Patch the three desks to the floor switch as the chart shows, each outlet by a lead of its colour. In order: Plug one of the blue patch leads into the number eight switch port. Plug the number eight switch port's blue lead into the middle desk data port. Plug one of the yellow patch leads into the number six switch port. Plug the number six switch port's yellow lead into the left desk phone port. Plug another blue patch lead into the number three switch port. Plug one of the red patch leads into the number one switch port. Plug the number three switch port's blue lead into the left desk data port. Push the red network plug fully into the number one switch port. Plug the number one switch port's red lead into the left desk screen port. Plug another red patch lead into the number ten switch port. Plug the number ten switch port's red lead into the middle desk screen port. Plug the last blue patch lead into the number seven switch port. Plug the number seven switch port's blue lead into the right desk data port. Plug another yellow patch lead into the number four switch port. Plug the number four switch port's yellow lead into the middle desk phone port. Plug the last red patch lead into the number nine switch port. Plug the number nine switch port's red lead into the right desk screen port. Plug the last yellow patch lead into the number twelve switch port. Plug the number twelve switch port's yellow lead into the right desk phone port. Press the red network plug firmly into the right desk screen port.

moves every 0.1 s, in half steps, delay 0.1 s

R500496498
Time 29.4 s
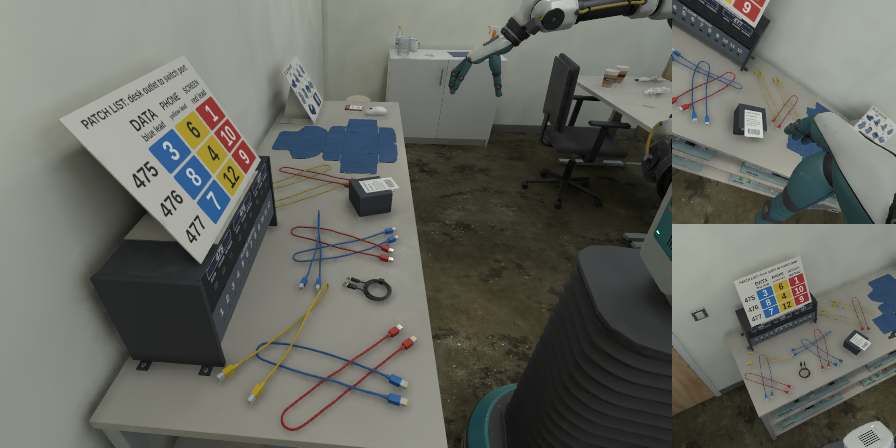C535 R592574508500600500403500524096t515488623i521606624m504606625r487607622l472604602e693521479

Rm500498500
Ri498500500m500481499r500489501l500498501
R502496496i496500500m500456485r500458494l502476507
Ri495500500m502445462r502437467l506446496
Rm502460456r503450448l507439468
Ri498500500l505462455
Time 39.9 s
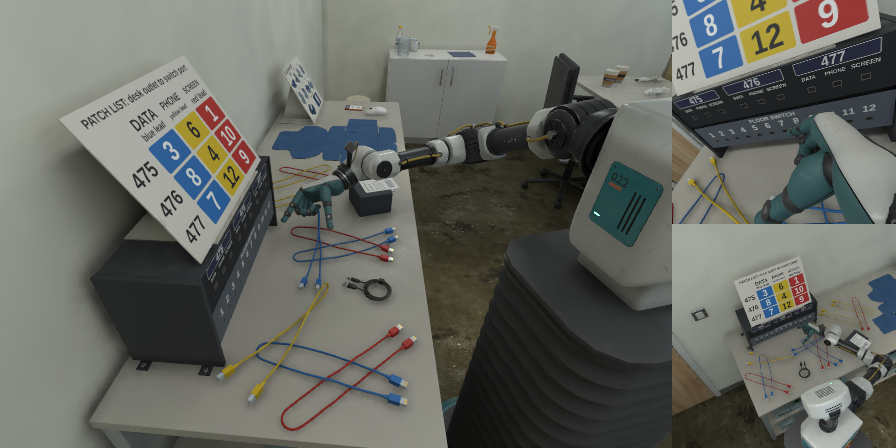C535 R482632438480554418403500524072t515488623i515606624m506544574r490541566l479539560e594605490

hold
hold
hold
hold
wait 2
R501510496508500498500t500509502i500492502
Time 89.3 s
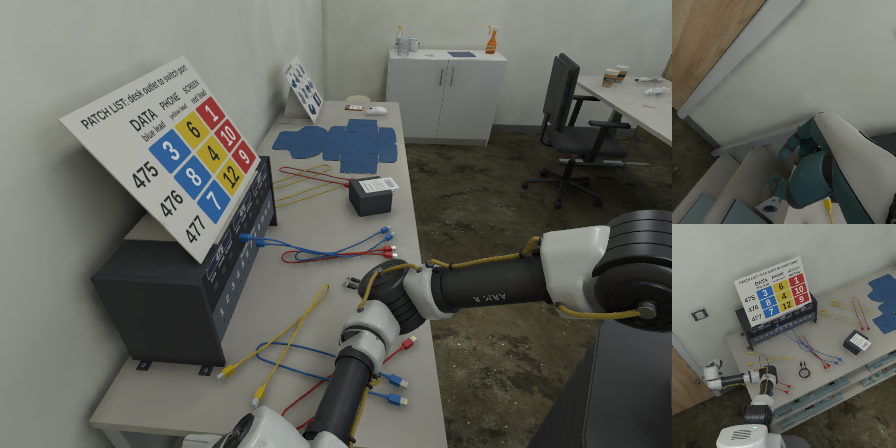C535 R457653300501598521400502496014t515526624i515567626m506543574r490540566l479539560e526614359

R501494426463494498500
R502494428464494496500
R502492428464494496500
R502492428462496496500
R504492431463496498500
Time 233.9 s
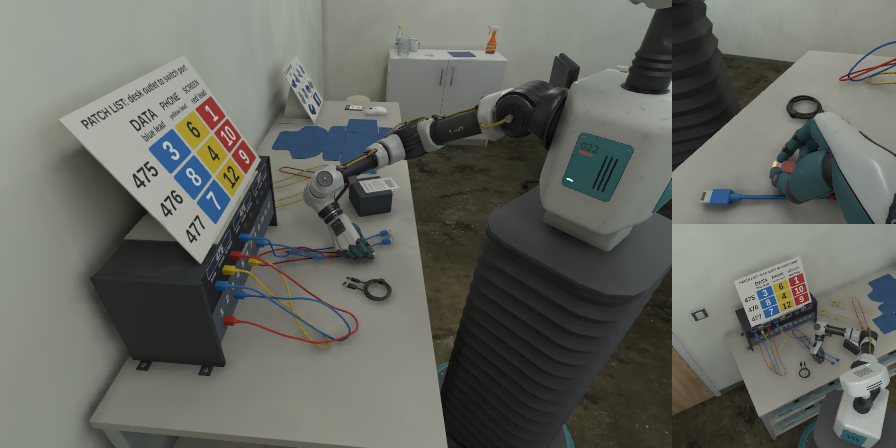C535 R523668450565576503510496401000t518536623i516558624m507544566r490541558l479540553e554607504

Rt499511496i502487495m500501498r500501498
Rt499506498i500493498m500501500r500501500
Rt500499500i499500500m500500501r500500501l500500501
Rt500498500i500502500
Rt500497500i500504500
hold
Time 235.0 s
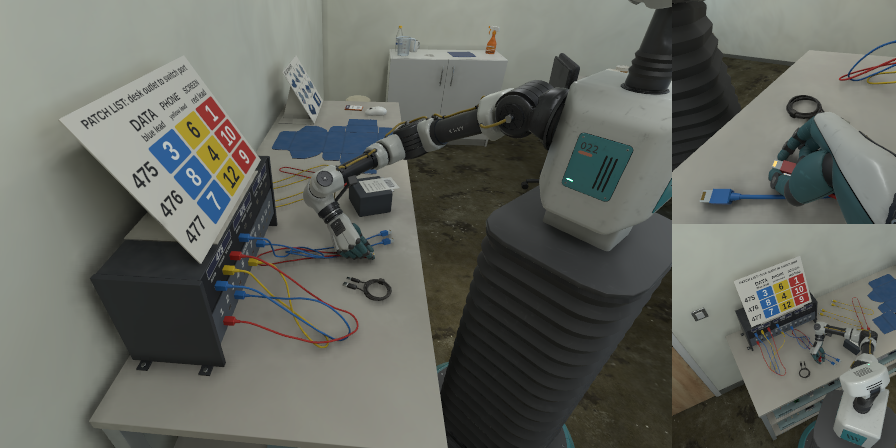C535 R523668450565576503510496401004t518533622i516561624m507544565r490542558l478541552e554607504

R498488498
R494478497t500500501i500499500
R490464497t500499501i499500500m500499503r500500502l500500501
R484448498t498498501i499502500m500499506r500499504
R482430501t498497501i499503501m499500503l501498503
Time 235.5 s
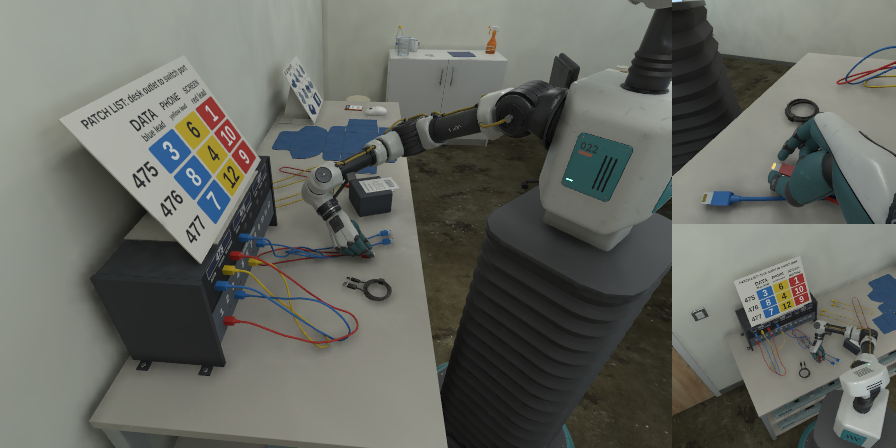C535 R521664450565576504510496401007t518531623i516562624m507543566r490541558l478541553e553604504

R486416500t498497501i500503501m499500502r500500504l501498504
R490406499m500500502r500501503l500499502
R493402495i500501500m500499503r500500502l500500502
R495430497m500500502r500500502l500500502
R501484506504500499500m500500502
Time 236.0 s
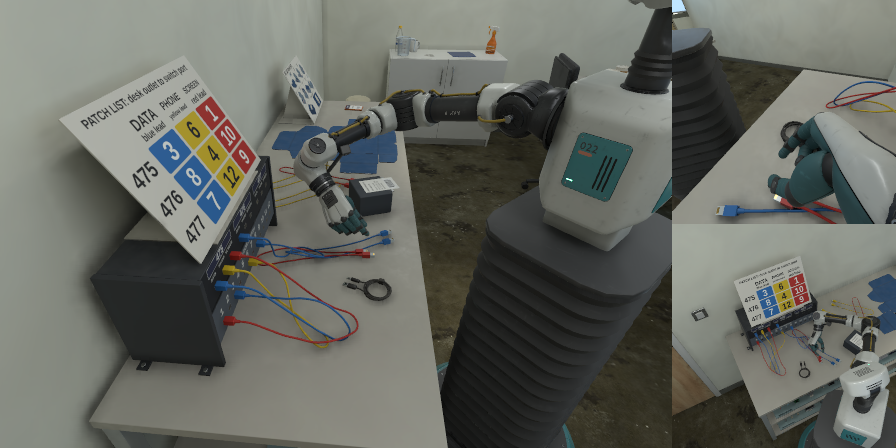C535 R517644450564576504510496401012t516527624i516566626m507542571r490541564l478539556e547584509

R508536513506500499500l501500502
R510572513m500501502r500499501
R509580509504500501500
R508570503
R504550501
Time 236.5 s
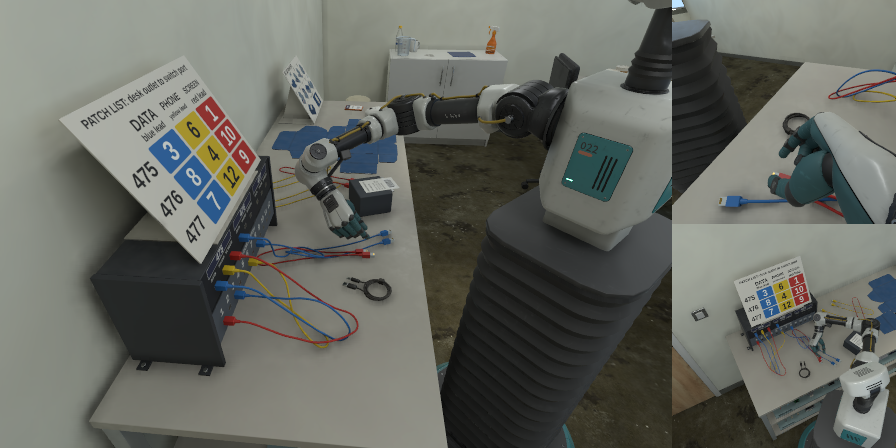C535 R518652453565576506510499401013t515527625i515567625m507543573r490540566l479539559e549592508

R504534499500500500500
R502518498
R502506498
hold
hold
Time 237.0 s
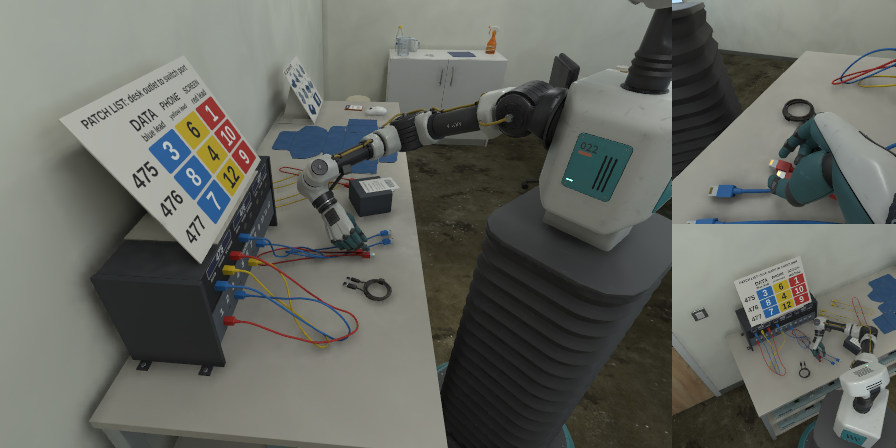C535 R519661453564576506510500401013t515527625i515567625m507543574r490540566l479539559e551601505

R501504492494504501500
R500512488488508500500
R500518486484510498500
R500520488486508500500
R501518492490506501500
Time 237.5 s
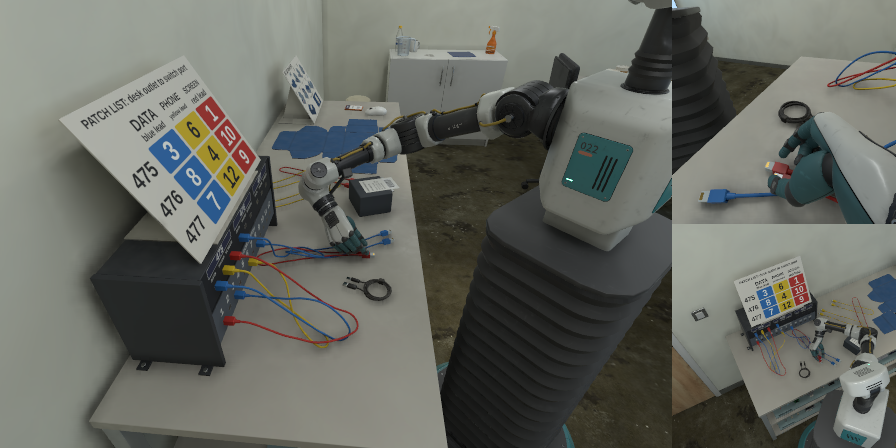C535 R518664451565576498506493400013t515527625i515567625m507543574r490540566l479539559e552604504

R503514495496502501500t500505500i500495500
R504510499t497505500
R502510498t495499500i500495500
Ri500495500
Ri501494500
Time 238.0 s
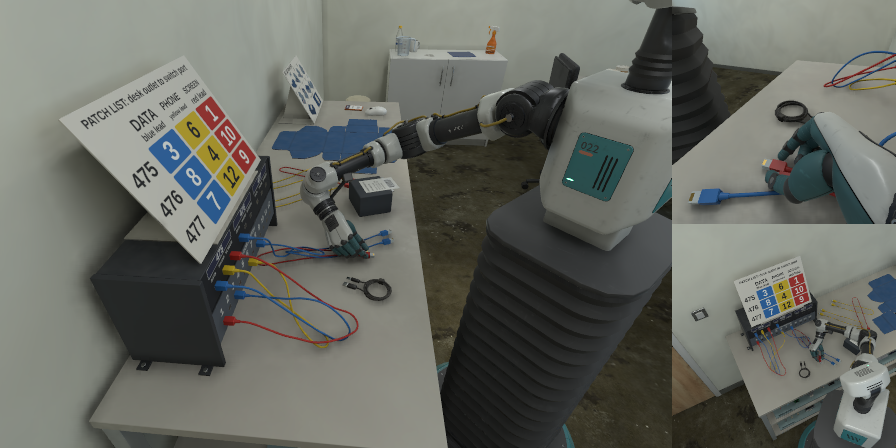C535 R518666450565576494504489401008t521530625i516562626m507543574r490540566l479539559e553606503

R506506497i500496500
Rt494504499i501495498
Rt494510498i501490496m500500497r500500498l500500498
Rt495516496i503485494r500500497
Rr500500498
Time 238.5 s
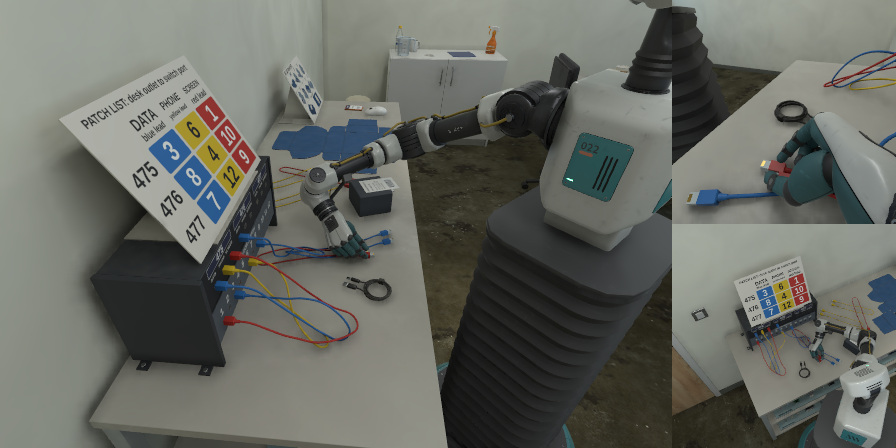C535 R518666450565576494504489401007t522529624i516559625m507543573r490540566l479539559e553607503

Rt494510498i501492497m500499500
Rt493503499i499501499m500500502r500500502l500500502
Rt493499500i499506500
Rt492499500i499506500m500500502
Rt490499500i499505500
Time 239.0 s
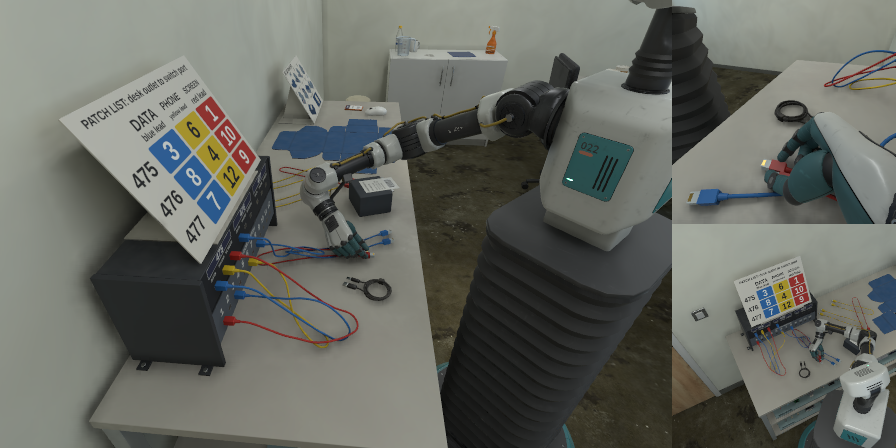C535 R518667450565576494504489401007t522530624i516561625m507543573r490540565l479539559e553607503

R504506497t489498500i499502500m500500501
R504508497t488498500
R502510498t491498501i500496501
Rt493498501
Ri501494500
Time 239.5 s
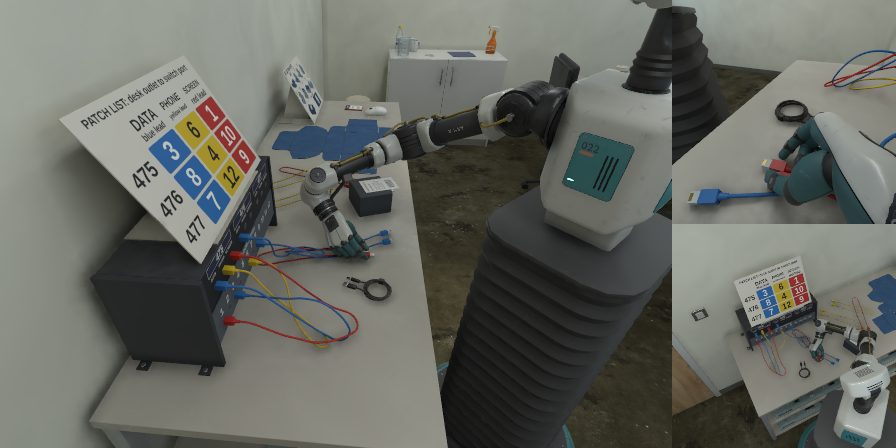C535 R518667450565576494504489401008t522530624i515564626m507543574r490540566l479539559e553607502

Ri501493499
Rt492498500i500496499
Rt492503499i501494498m500500499
Rt493509498i502489496m500500497r500501498l500500498
Rt494515496i503483494r500500497l501500497
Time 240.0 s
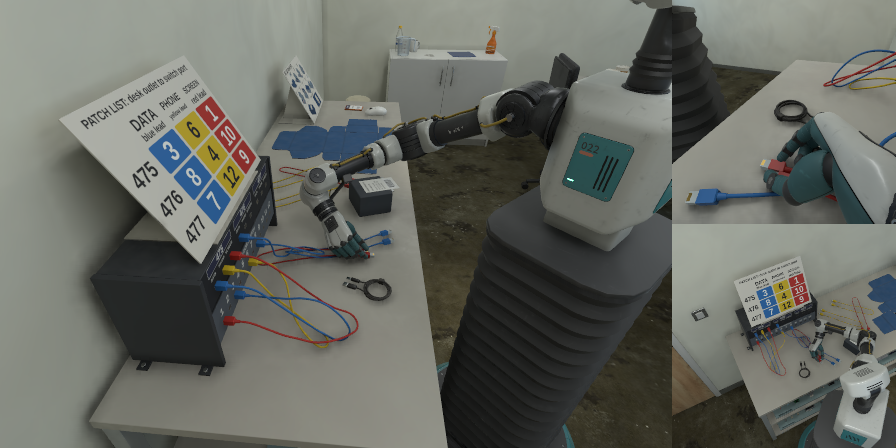C535 R518667450565576494504489401007t523530624i516560626m507543574r490540565l479539559e553607502

Rt494516496i503483494m500500497
Rt494516495m500500497r500500497l501501497
Rm500500497r500500497
Rm500500497l500500498
Rm500500497r500500497l500500498
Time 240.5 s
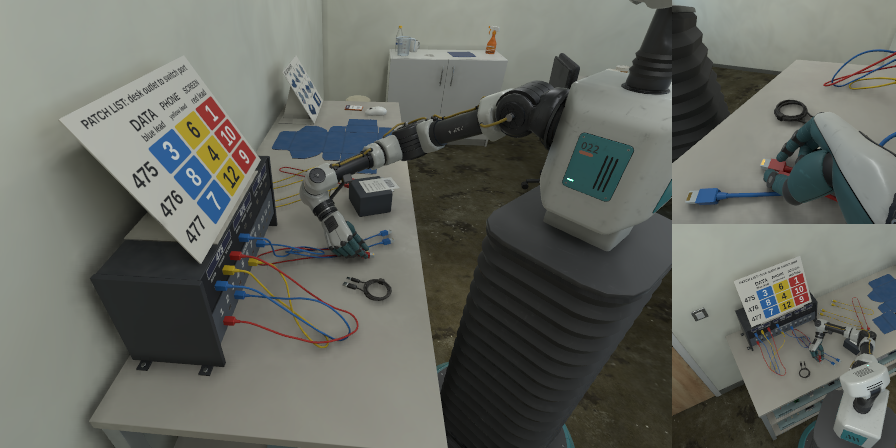C535 R518667450565576494504489401006t523530624i516559626m507544568r491540560l479540555e553607502

Rm500500497l500500498
Rm500500497r499501497l500501498
Rm500500497l500501498
Rm500501498
Rm500501498r500501499l500501499
hold
Rr500502499
Ri502483493
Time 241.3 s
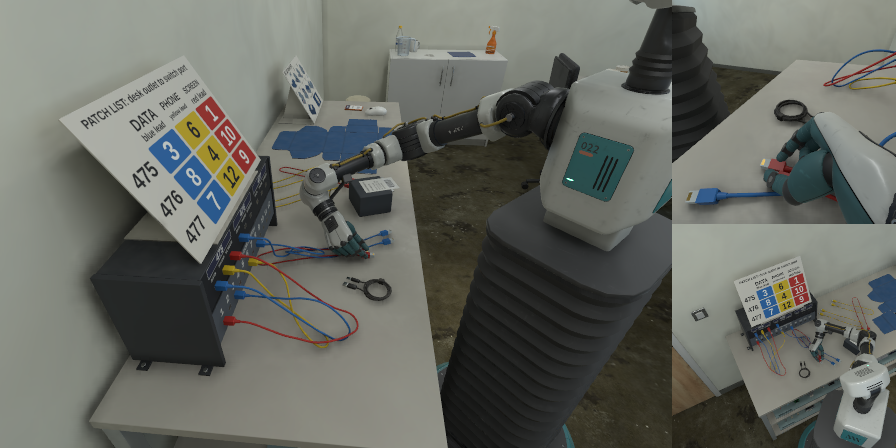C535 R518667450565576494504489401007t523530624i516559626m507545563r490542556l478542551e553607502

hold
hold
hold
hold
Ri503484494
hold
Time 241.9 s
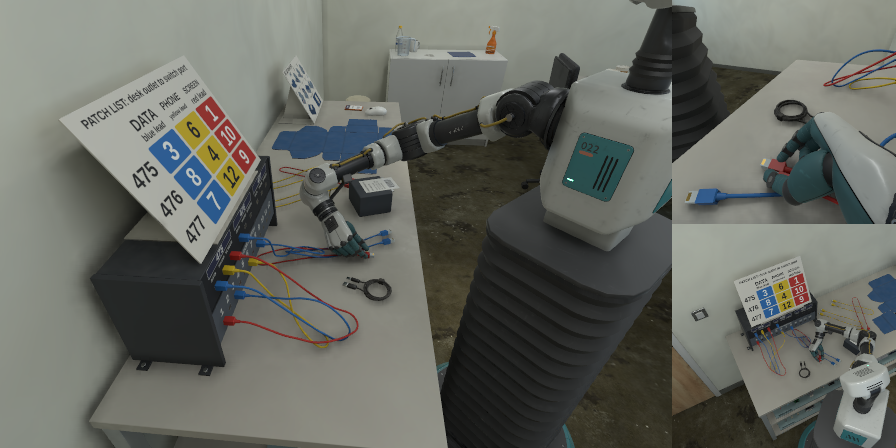C535 R518667450565576494504489401006t524530624i516559625m507545563r490543556l478542551e553607502

hold
hold
hold
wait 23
Rt493515496i502485495
Rt493514496i502486495
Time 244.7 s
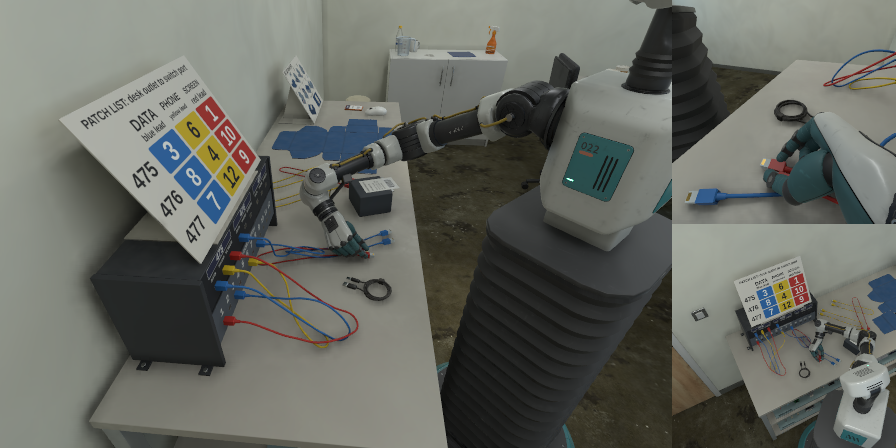C535 R518667450565576494504489401006t524530624i516559625m507545563r490543556l478542551e553607502

Rt493513496
Rt493512497i502487496
hold
hold
hold
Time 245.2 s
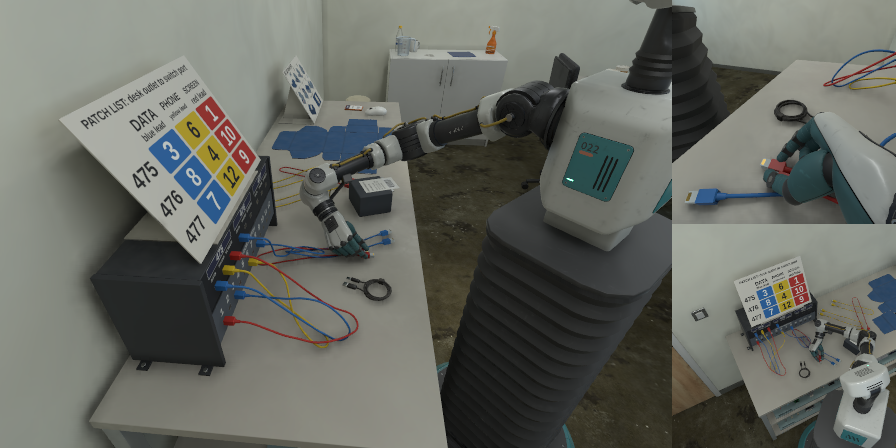C535 R518667450565576494504489401007t524530624i516559626m507545563r490543556l478542551e553607502

Rt492511497
hold
Ri502488495
hold
Ri502488496
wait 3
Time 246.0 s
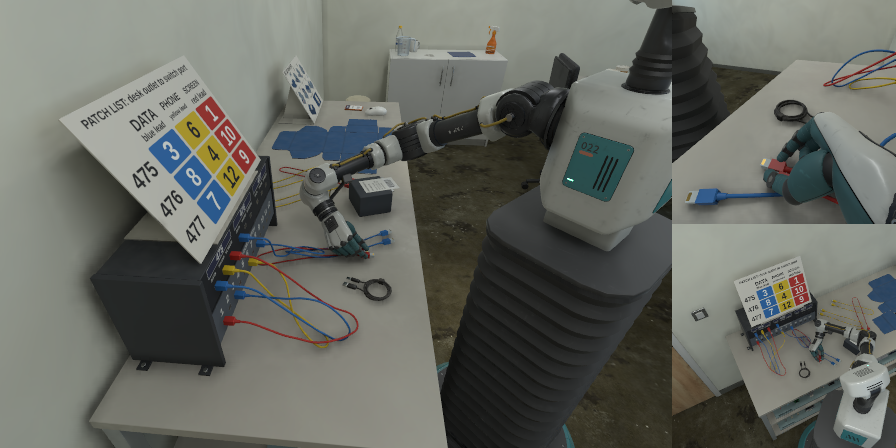C535 R518667450565576494504489401007t524530624i516559625m507545563r490543556l478542551e553607502

hold
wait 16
R506496501506502501500t494507498i501492497
R508486501512504500500t498502500i500498500
R514486500514504500500t502498500i500502500
R520492497514502500500t504496500i500504500
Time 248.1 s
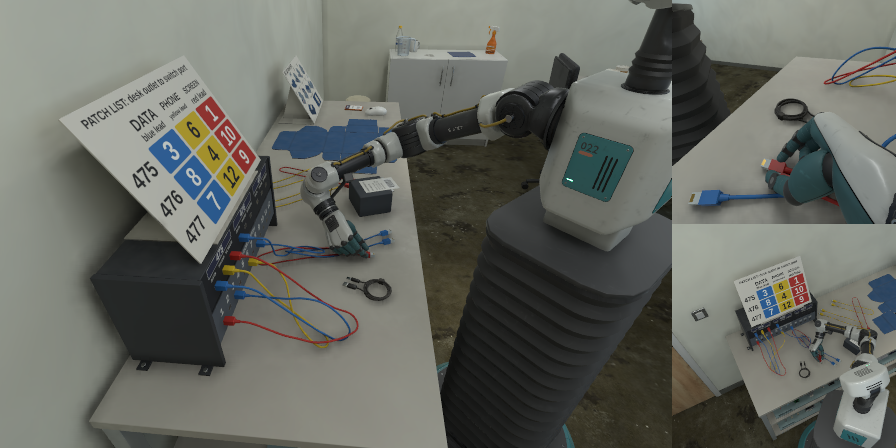C535 R519666450565576497502494400007t520530624i516559625m507545563r490543556l478542551e553605504

R523500495510502501500t502496500i499505500
R522506495t497499500i499506500m500499504r500500503l500499503
R513510494t494500500r500499504
R505510493t494500500m499499508r500497505l501498506
R500506484t495500500m499500505r500498505
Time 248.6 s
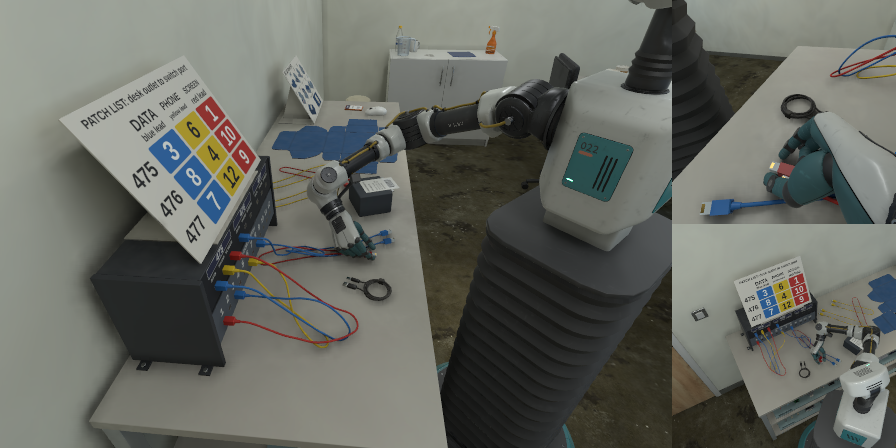C535 R523667450564576501501500400013t520527624i515566625m507544566r490542559l478541553e554601507

R499502476r500499505l500500503
R499502466500506500500i499504501m500500502r500500502l500500502
R499502462500510500500i499505501m500500502r500500502
R499502466500514500500i499506501m500500502
R498502474500514502500t498501500m500500502
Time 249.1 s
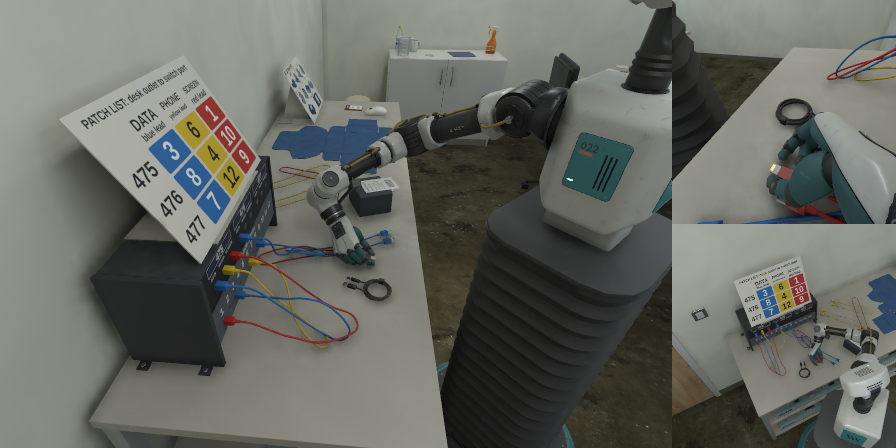C535 R523668444565576499498500400012t517526624i516563625m506543571r490540564l478540558e555606505

R498502486t497501500i498506501
Ri498506501
R499502496500502500500i498506501
Rt497502500i498507501
hold
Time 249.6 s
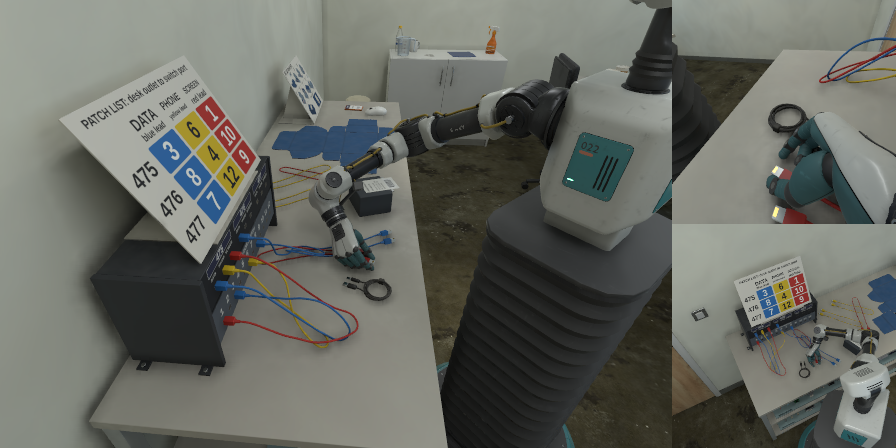C535 R522667440564576494491500400013t517526624i515565625m506543573r490540565l478539559e555605505

R500502500500502500500
R497502505500514500500t496502500
R493502511500526502500i498505501
R488502516502532502500t496502499
R484504516502530502500
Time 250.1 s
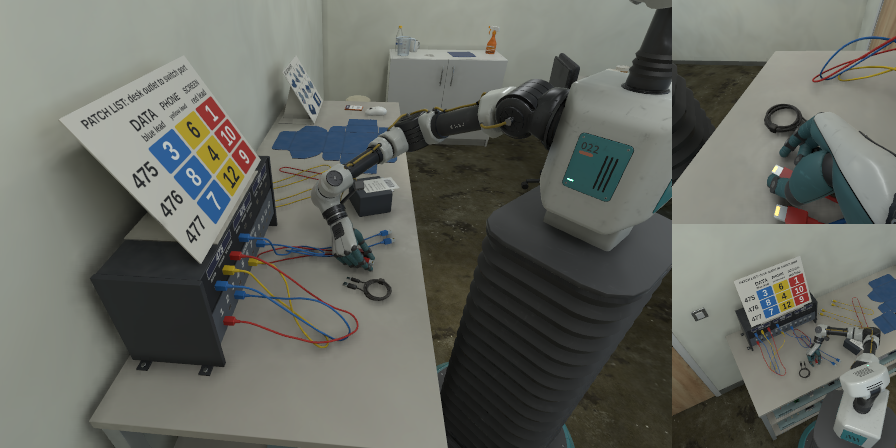C535 R522667441564576488483500402013t516528625i515569626m506543573r490540565l478539559e555600508

R482504515500520500500i499501501
R481504511t499504500i500495500m500500501r500500501l500500501
R487504506t500503500i500492499
R494504503i500490499
Rt499503500i500492499
